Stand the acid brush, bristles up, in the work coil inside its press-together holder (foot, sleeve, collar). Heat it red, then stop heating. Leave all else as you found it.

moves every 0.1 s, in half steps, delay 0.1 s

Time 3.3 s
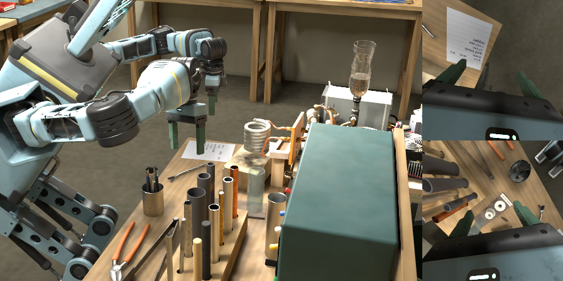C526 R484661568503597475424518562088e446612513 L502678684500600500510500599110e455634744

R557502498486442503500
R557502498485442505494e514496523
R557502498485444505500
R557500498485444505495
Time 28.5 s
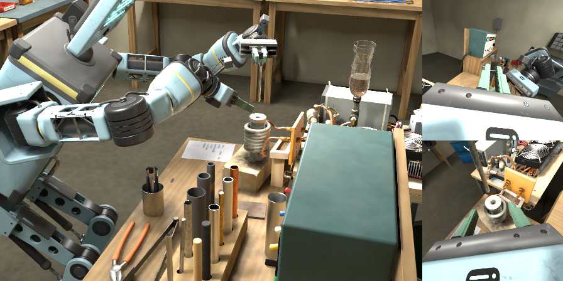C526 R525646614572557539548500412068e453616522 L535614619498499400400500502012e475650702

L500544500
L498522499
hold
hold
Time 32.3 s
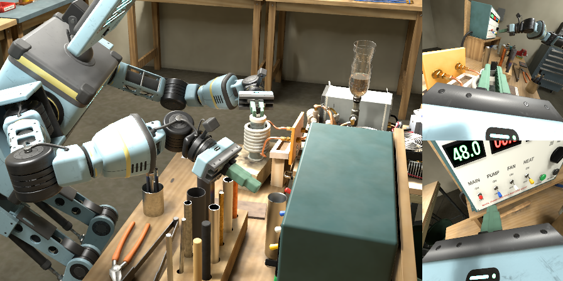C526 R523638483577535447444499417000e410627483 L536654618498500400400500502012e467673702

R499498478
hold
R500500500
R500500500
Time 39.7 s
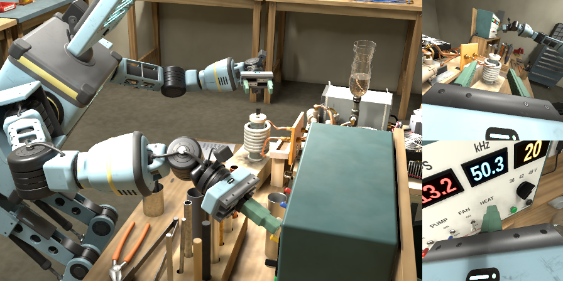C526 R528634444576534444441500420000e410626484 L540652659498500400400500502068e465666719

hold
hold
hold
hold
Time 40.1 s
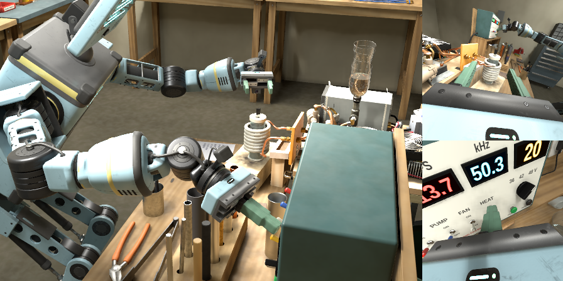C526 R528634444576534444441500420000e410626484 L540652659498500400400500502068e465666719

hold
hold
hold
hold
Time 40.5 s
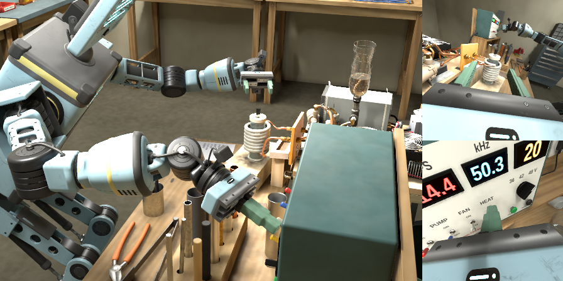C526 R528634444576534444441500420000e410626484 L540652659498500400400500502068e465666719

hold
hold
hold
hold
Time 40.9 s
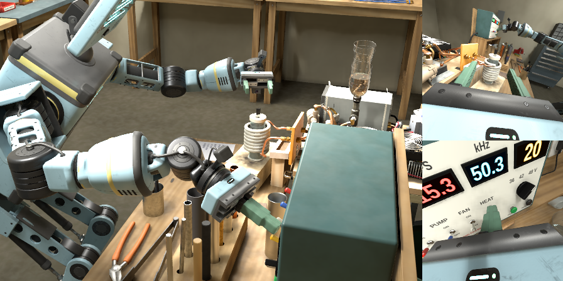C526 R528634444576534444441500420000e410626484 L540652659498500400400500502068e465666719

hold
hold
hold
hold
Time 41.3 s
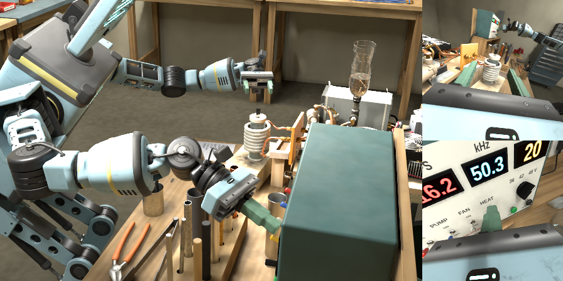C526 R528634444576534444441500420000e410626484 L540652659498500400400500502068e465666719

hold
hold
hold
hold
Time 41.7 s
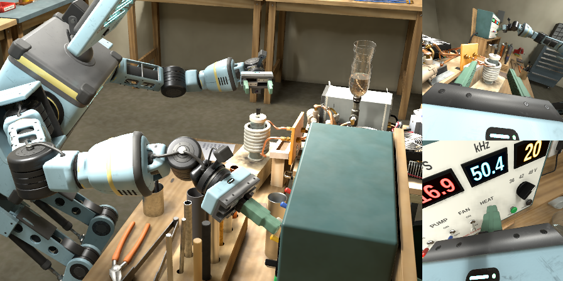C526 R528634444576534444441500420000e410626484 L540652659498500400400500502068e465666719

hold
hold
hold
hold
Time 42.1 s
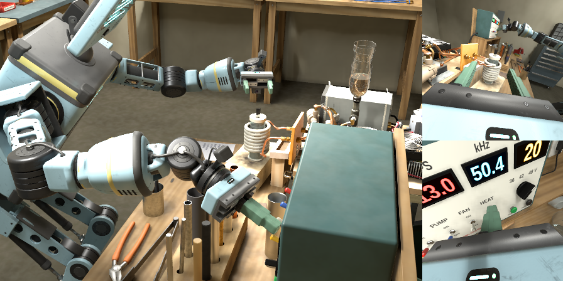C526 R528634444576534444441500420000e410626484 L540652659498500400400500502068e465666719

hold
hold
hold
hold
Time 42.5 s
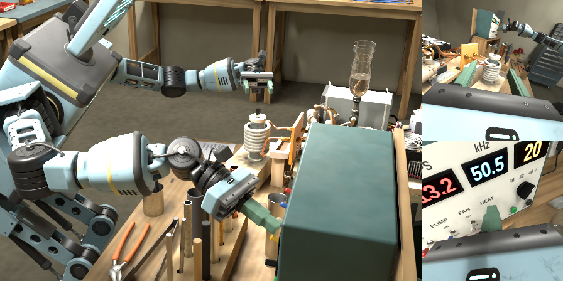C526 R528634444576534444441500420000e410626484 L540652659498500400400500502068e465666719

hold
hold
hold
hold
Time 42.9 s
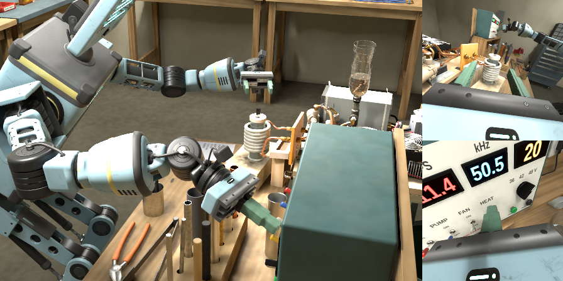C526 R528634444576534444441500420000e410626484 L540652659498500400400500502068e465666719

hold
hold
hold
hold
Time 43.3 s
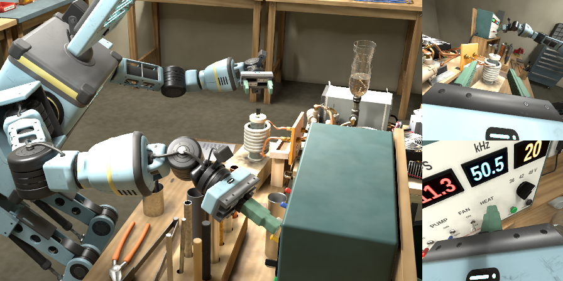C526 R528634444576534444441500420000e410626484 L540652659498500400400500502068e465666719

hold
hold
hold
hold
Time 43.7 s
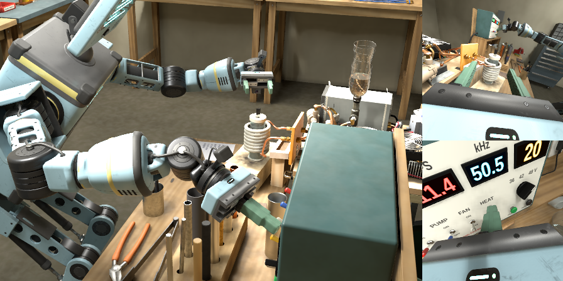C526 R528634444576534444441500420000e410626484 L540652659498500400400500502068e465666719

hold
hold
hold
hold
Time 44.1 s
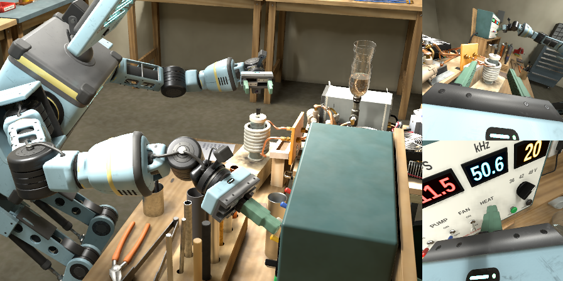C526 R528634444576534444441500420000e410626484 L540652659498500400400500502068e465666719

hold
hold
hold
hold
